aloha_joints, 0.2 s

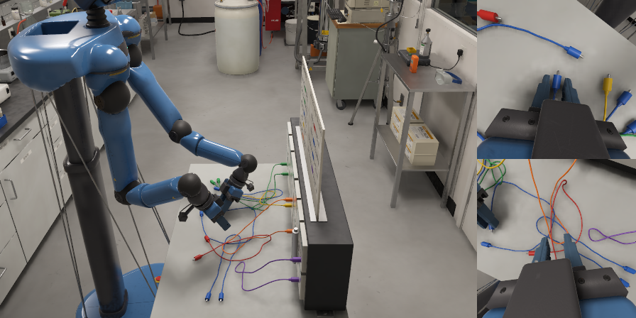R joints 39 -6 126 27 -104 -53, 408 -353 130, 45 21 -87, 42 -91 0, 28. L joints -34 32 51 27 -105 -126, 404 -119 18, -54 -17 -82, -31 95 1, 25. Torso joints 740. Base. Camera 366 -1627 1094, 7 87 -49, 100 -9 -3
[-0.587, 0.558, 0.896, 0.476, -1.831, -2.202, 0.27, 0.681, -0.104, 2.192, 0.480, -1.814, -0.931, 0.29, 0.740, 0.000, 0.000, 0.000]

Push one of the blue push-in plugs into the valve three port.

[-0.587, 0.557, 0.898, 0.476, -1.832, -2.201, 0.00, 0.682, -0.104, 2.191, 0.480, -1.814, -0.931, 0.29, 0.740, 0.000, 0.000, 0.000]
